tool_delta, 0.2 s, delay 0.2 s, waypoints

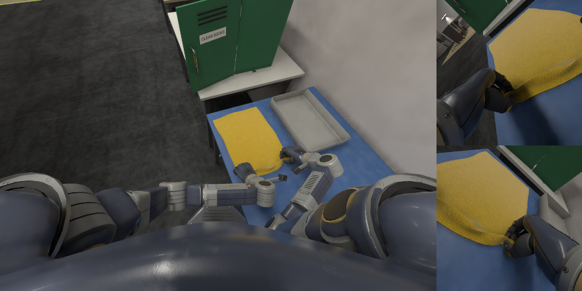R 341 701 289, -4 100 2, -33 -3 94, 5, tips 16 41 121, 21 60 124, 4 62 123, -12 62 122, -27 64 110. L 133 701 209, 2 100 5, 34 4 -94, 5, tips 17 -41 121, 21 -60 124, 4 -62 124, -12 -61 121, -28 -63 109. Base. Head 0 62. Camera 716, 0 88 47, 100 0 0

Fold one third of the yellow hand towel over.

R500504503499501500495t501511497i500493498m500496500r500497500l500497500 L500495503501500500495t500489497i499507498m500504500r500502500l501502500 B500500501 E500499
